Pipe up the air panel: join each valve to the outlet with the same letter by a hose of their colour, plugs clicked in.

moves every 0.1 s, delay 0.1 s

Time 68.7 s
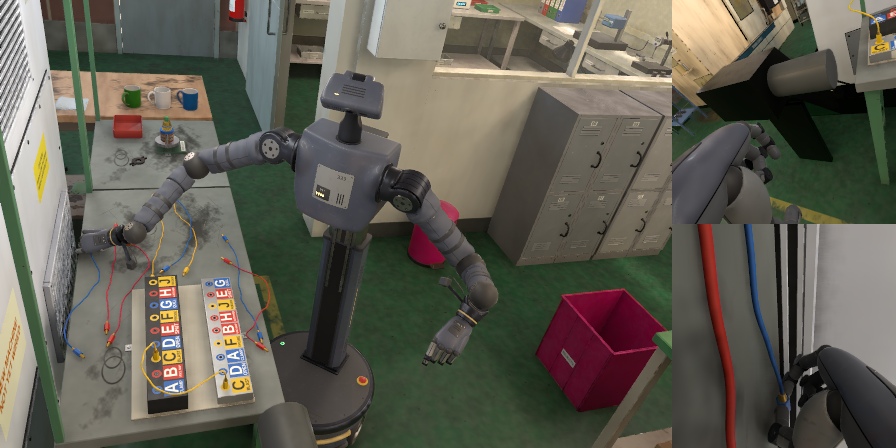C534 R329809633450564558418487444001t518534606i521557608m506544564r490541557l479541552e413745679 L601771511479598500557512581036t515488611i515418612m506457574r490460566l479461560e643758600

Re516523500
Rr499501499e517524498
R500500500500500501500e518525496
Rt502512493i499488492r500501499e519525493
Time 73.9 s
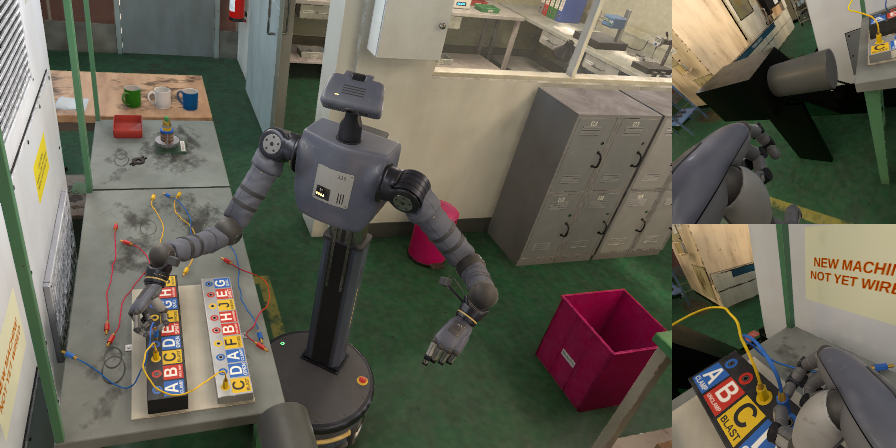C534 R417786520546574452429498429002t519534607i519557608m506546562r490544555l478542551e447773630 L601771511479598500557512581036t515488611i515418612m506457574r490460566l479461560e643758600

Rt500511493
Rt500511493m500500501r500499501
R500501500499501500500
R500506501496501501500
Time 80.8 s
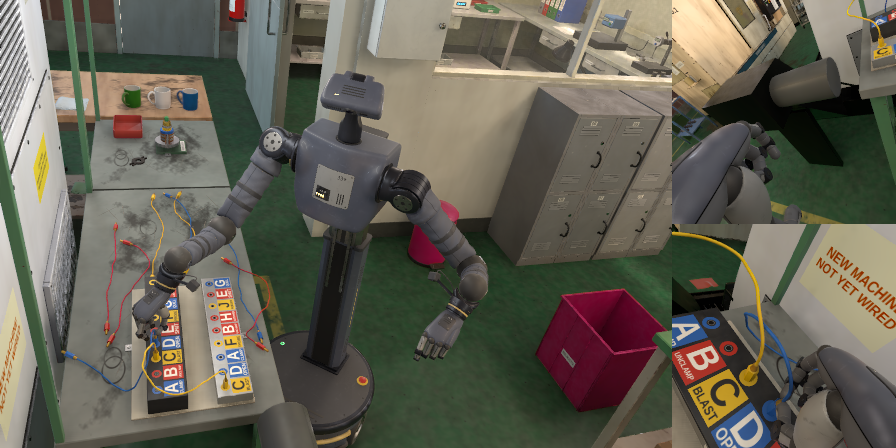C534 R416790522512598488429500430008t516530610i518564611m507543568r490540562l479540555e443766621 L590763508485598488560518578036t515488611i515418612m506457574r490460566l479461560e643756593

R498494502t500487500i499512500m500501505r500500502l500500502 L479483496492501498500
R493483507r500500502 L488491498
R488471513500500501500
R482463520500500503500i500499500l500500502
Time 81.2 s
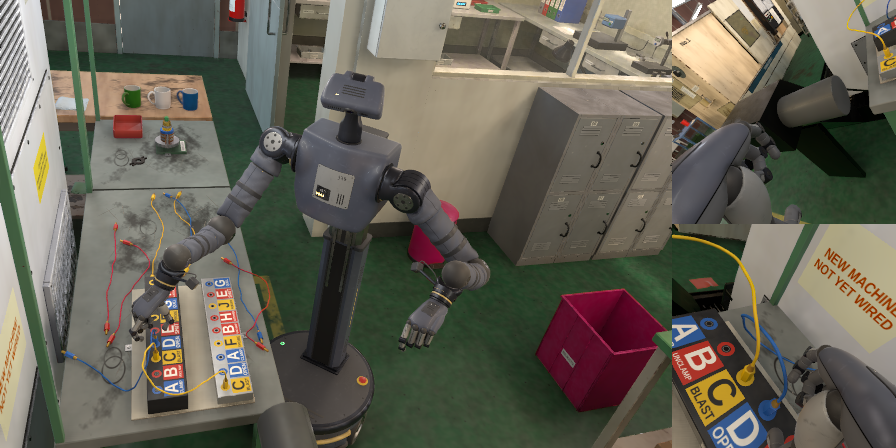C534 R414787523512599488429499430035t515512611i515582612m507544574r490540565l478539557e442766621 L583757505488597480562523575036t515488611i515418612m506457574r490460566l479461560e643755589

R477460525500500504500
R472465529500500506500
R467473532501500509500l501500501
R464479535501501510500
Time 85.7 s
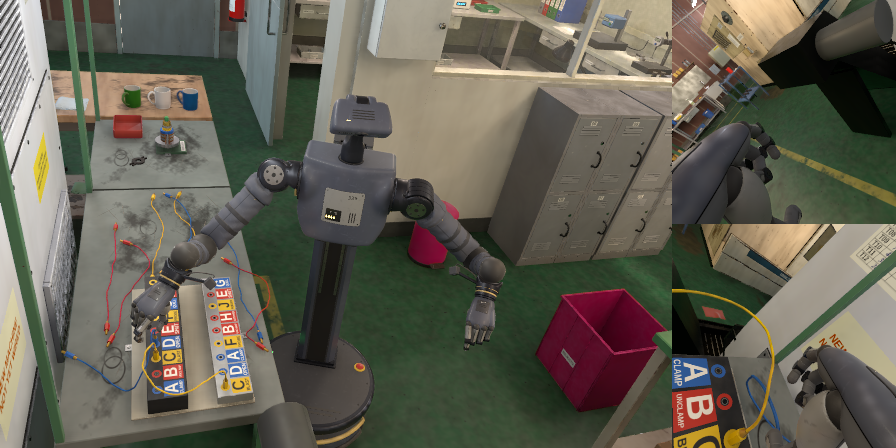C534 R417772506484597480458475412035t515512611i515581612m507544574r490540566l479539560e431775605 L629772529495597477532523592036t515488611i515418612m506457574r490460566l479461560e658771628

hold
hold
R488507502504502503500t501505495i501495495 L483500490499500498500
R475513505509504506500 L465500480498501496500
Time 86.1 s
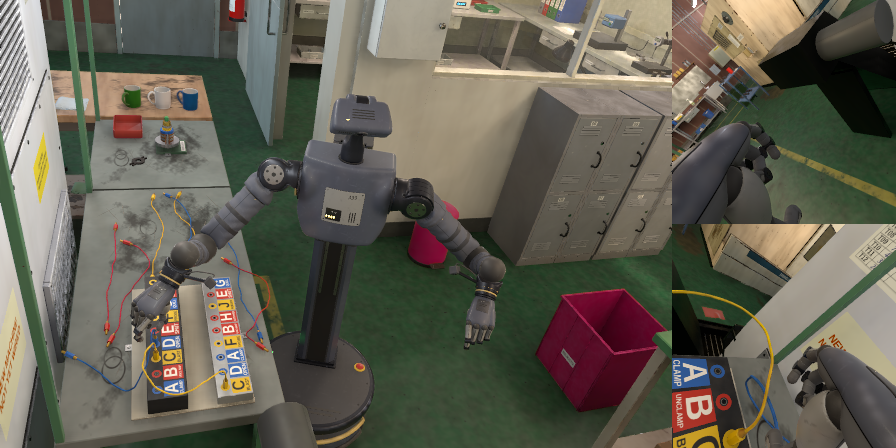C534 R417772507484597480458475412035t515512611i515581612m507544574r490540566l479539560e431775605 L629772529495597477532523592036t515488611i515418612m506457574r490460566l479461560e658771628

R466518506512505508500t500504496i500496497 L455499475498501495500e497497459
R461521507513506509500t500504499i500497500 L451499474498501495500e488502454
R459521507514506510500i500497500 L450499476497501495500e479506453
R459520508515505510500t501509498i501492497m500500497r500500498l500500498 L449499479496501495500e472510455
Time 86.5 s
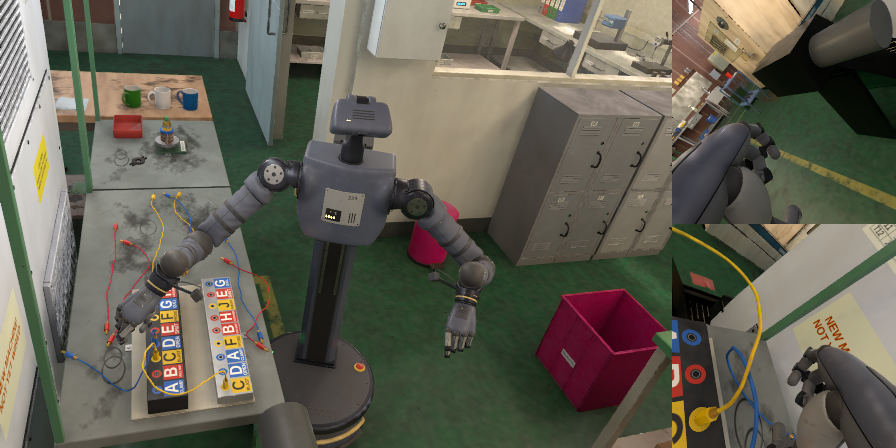C534 R403780509472596497454484412027t516518606i516575608m507544574r490540566l479539560e427771604 L612772518502597475535523591036t515488611i515418612m506457574r490460566l479461560e657769612

R460520508515505510500t500501499i500498499m499500500r500500499l500500499 L448499482496501495500e465512457
R460521508514505510500t501505499i501494499m500500498r500500498l500500498 L446499485497501494500
R459522508515504510500t500497501i499503502m500500502r500500501l500500501 L445499489497501494500
R459522508515503509500 L445499492496501495500
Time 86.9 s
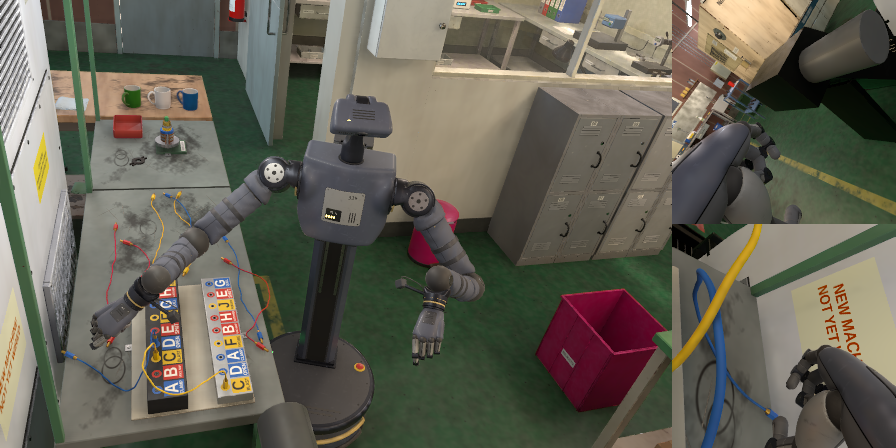C534 R382790513456587523448497414017t517524605i517569606m506544573r490540564l479539558e425765599 L587772508511595470539523589036t515488611i515418612m506457574r490460566l479461560e639775588

R460520507515502509500 L445499496496501495500
R462520507514502509500 L446499500496502494500
R469517505511502507500 L451499502496501495500
R478512503508501505500 L459499503497501496500
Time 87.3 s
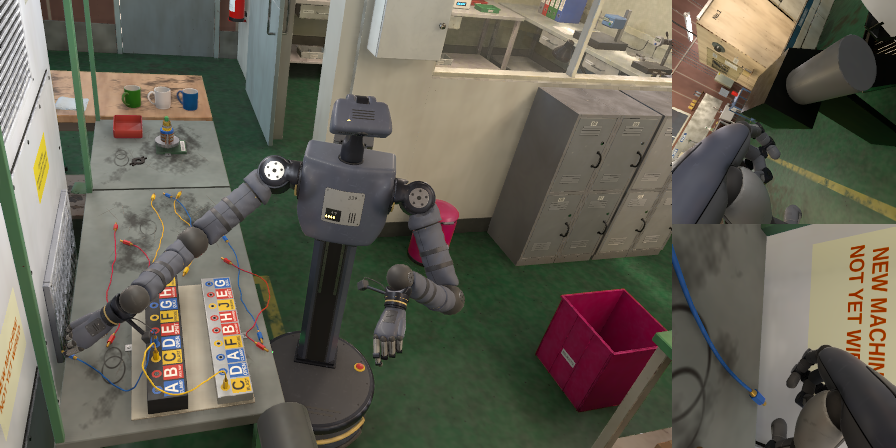C534 R366797516447574541445507417022t516521606i517573608m506544575r490540566l479539559e426761593 L566771505518592466542524587036t515488611i515418612m506457574r490460566l479461560e625777578

R489505502505500503500 L476500503
hold
L501500501500500500500
hold
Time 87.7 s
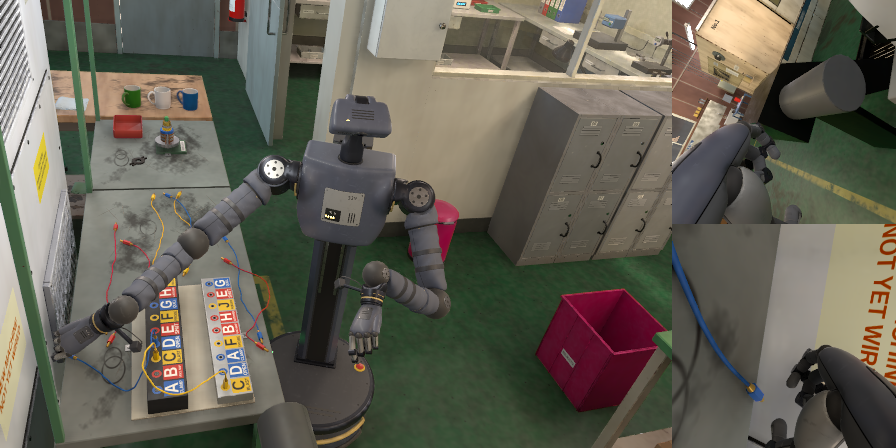C534 R359800517444568548444511418023t516520606i516573608m506544575r490540566l479539559e428758589 L555771505522590463544525586036t515488611i515418612m506457574r490460566l479461560e615777574

hold
hold
R500512500497499497500t501505500i501495500
R500521500494498494500
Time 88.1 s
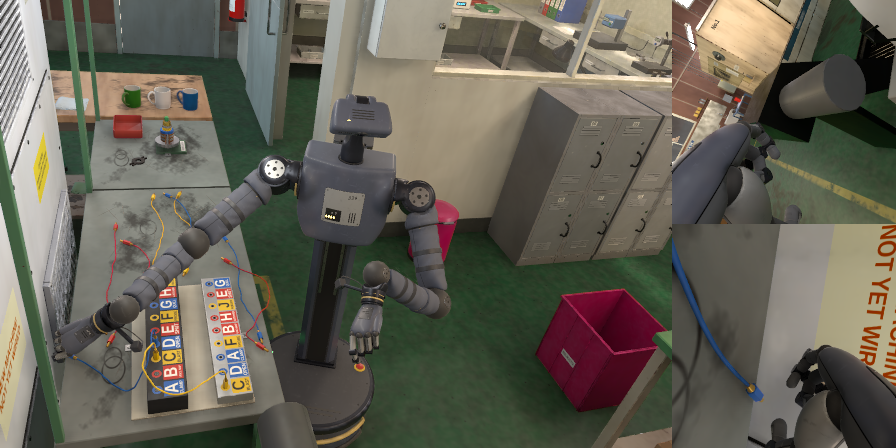C534 R360800517444568547444511418023t516520606i516573608m506544575r490540566l479539559e428758589 L555771505522590463544525586036t515488611i515418612m506457574r490460566l479461560e615777574

R500522501495498493500i501495500
R499518501496498494500t500502500i500495500
R500513500t500502500i500495500
R500509500t500502500i500495500
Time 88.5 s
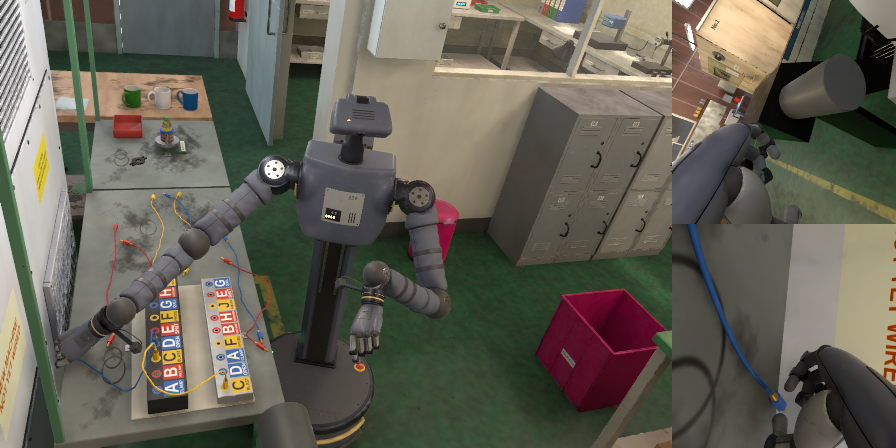C534 R360809517449576541447510416014t517526606i517566608m506544575r490540566l479539559e428760591 L555771505522590463544525586036t515488611i515418612m506457574r490460566l479461560e615777574

R501506500t500503500i500495500
Rt500504500i500495500
Rt500504500 L499500499
R500506501500500500500t501504500i501495500
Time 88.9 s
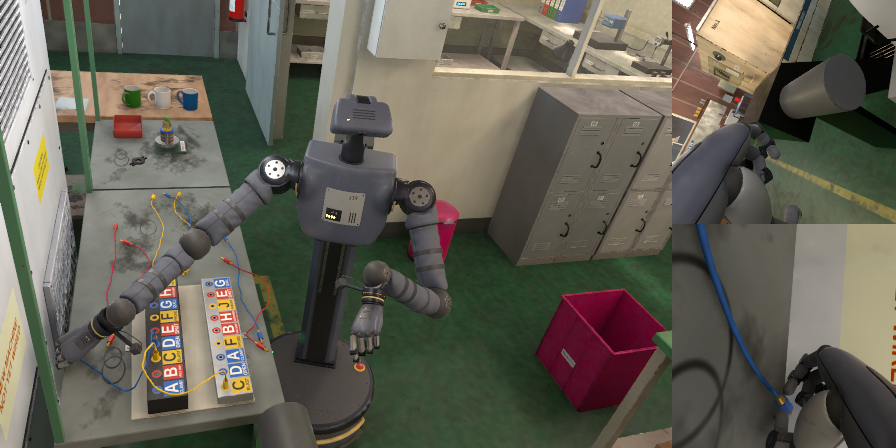C534 R360810516449576540448509415007t517530607i518561608m506544575r490540566l479539559e428760590 L555771505522590463544525586036t515488611i515418612m506457574r490460566l479461560e615777574

R501506502495500503500t500503500
R502506504490500507500t500503500i500495500
R503505506488500508500t501502498i501496498m500500499
R503504507489500508500t502511494i503488493m500500497r500500498l500500498
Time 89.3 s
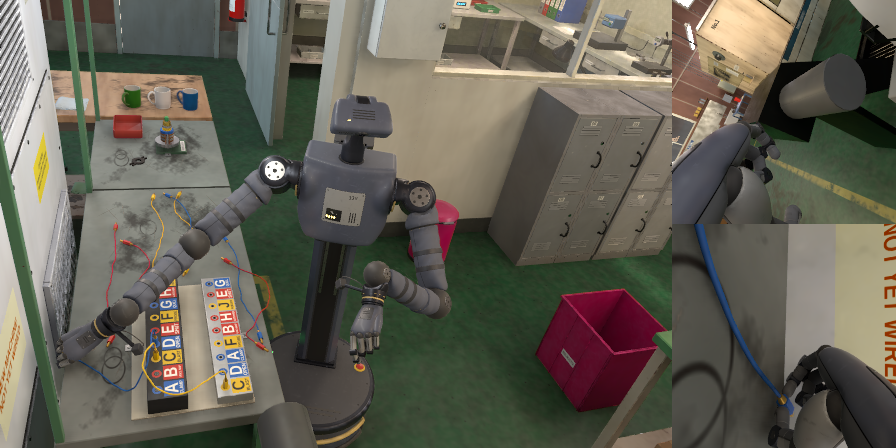C534 R360811516445577533448499415003t517533607i518559608m506544575r490540566l479539559e427764596 L555771505522590463544525586036t515488611i515418612m506457574r490460566l479461560e615777574

R502501504493500505500t503519488i504480486r500500497
R501498502t504521487i504478484m500500497r500500497l501500497
R500498501t504522487i502477484m500500497r500500497
R500498500t504519489i503480487m500500497r500500497l501501498
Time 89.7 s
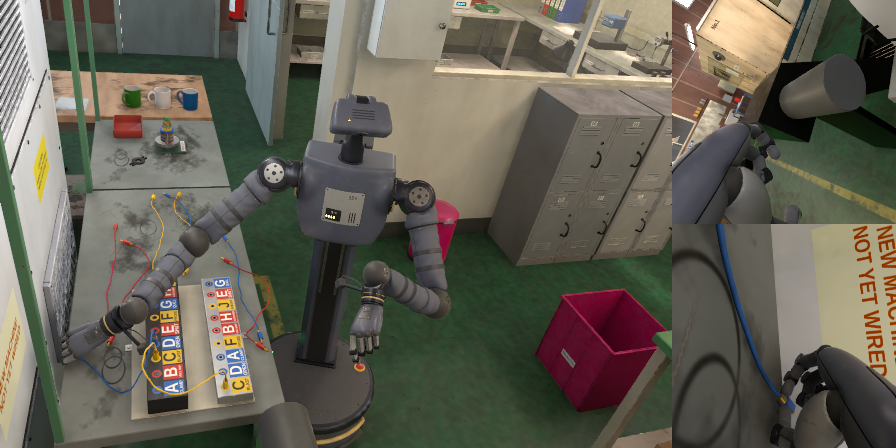C534 R360810518440576524448486416002t517534606i519558608m506544571r490540563l479539557e425768603 L555771505522590463544525586036t515488611i515418612m506457574r490460566l479461560e615777574

Rt503516491i503484490m500500497r500500497l501501498
Rt501512493i502488493m500500497r500500497l500500498
R500500500t501511494i502489494m500500497l500500498
Rm500500497r500501497l500500498
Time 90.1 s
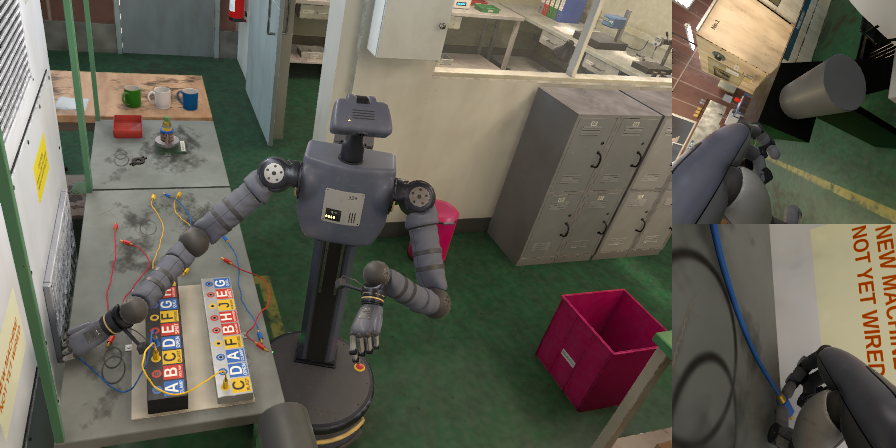C534 R360810518440576524448486416002t519534607i519557608m506544567r490540559l479540554e425768603 L555771505522590463544525586036t515488611i515418612m506457574r490460566l479461560e615777574

hold
Rm500501497l500501498
hold
R500493500499500500500i502489493r499501499
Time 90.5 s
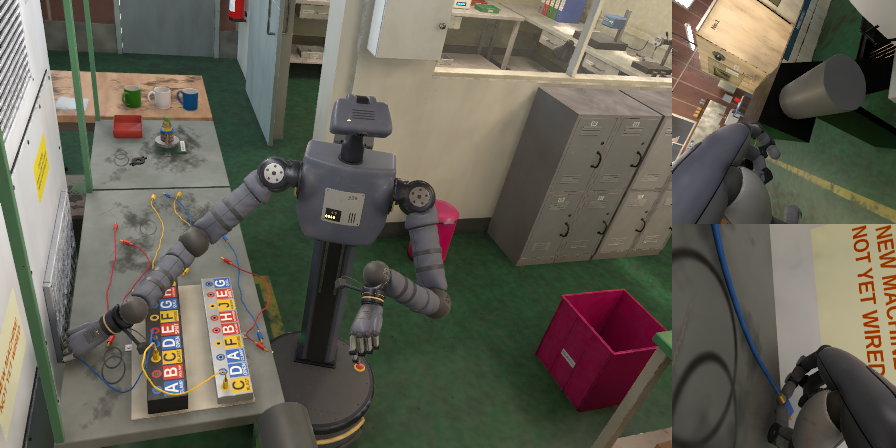C534 R360810518440576524448486416002t519534607i519557608m506545563r490541557l479541552e425768603 L555771505522590463544525586036t515488611i515418612m506457574r490460566l479461560e615777574

R500480500497499499500
R500467500495499499500
R501457501494499499500t500511494r500502499l500501500
R502452501493499500500e486489513
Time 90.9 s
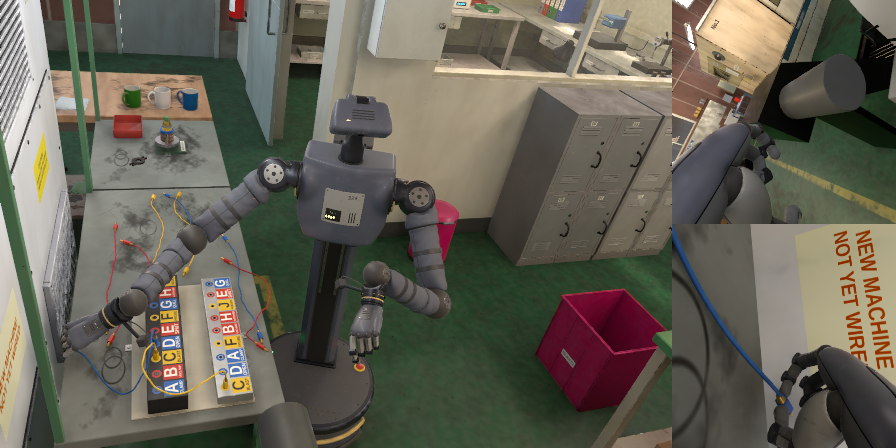C534 R360802517440578520449483416002t519534606i522557608m506545562r490542556l478541551e423767606 L555771505522590463544525586036t515488611i515418612m506457574r490460566l479461560e615777574

R503451500492499502500
R505452500491499502500
R509453499491497501500
R517459498492495498500
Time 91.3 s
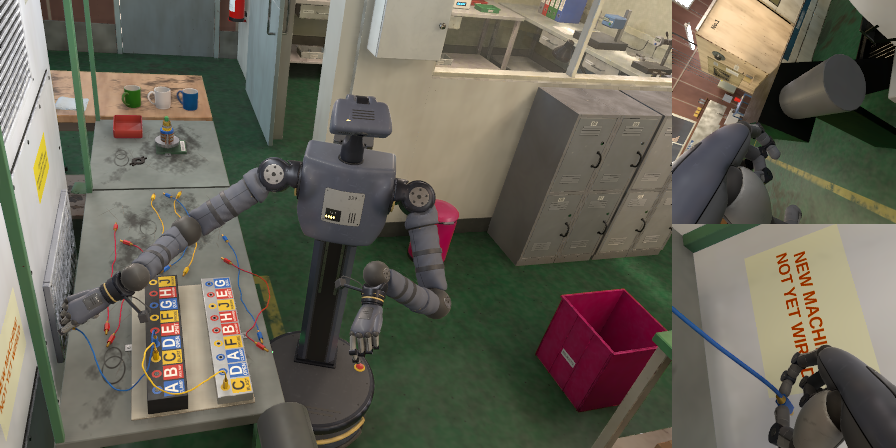C534 R362781517439579510451472418002t518534606i522557608m506545562r490543556l478542551e417763611 L555771505522590463544525586036t515488611i515418612m506457574r490460566l479461560e615777574

R527470497492491493500
R534483496493489489500t503510494
R536493495495488487500t503513493i499487492
R536500495497488486500t503515492i499485490
